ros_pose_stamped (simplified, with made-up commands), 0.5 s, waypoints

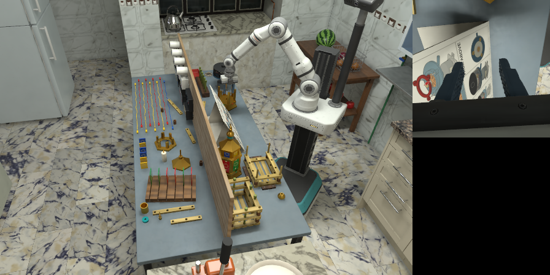R 203 -492 211, 2 2 -100, -72 69 0, 46. Base. Camera 1823 480 1369, -62 -45 -64, -58 81 0
pose: {position: {x: 0.2032, y: -0.4922, z: 0.2113}, orientation: {x: -0.393, y: 0.919, z: 0.007, w: 0.014}}
gripper: {position: 0.0461}
base: {forward: 0.0000, left: 0.0000, turn_left: 0.000}

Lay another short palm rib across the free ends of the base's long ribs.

pose: {position: {x: 0.1988, y: -0.6415, z: 0.1603}, orientation: {x: -0.290, y: 0.957, z: 0.005, w: 0.006}}
base: {forward: 0.0001, left: 0.0000, turn_left: 0.000}
